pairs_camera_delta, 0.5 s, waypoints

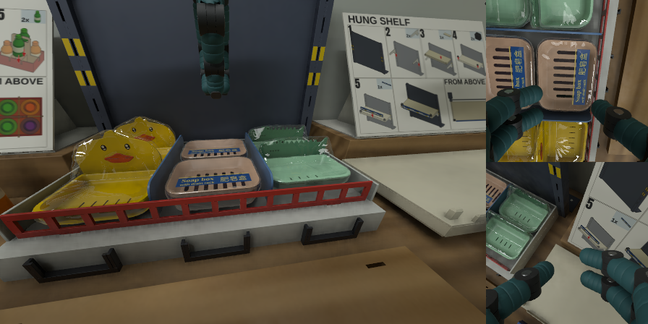R 324 -230 204, -38 56 74, 74 -30 60, 23, tips 0 -20 145, 12 19 146, -12 20 146. L -33 -97 197, -1 90 44, 14 43 -89, 44, tips 0 31 145, 12 -30 146, -12 -29 147. Base. Head -7 26. Camera 174, 0 -90 -44

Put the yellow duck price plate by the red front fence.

R: position x=+0 y=+0 z=+0 grip=+1 thumb thumb_x=+0 thumb_y=-1 thumb_z=+0 index index_x=+0 index_y=+1 index_z=+0 middle middle_x=+0 middle_y=+0 middle_z=+0 | L: position x=+0 y=+0 z=+0 grip=+1 thumb thumb_x=+0 thumb_y=+0 thumb_z=+0 index index_x=+0 index_y=-1 index_z=+0 middle middle_x=+0 middle_y=+0 middle_z=+0 | base forward=-80 left=-10 turn_left=-0.1 | head pan=+0.1 tilt=+0.0
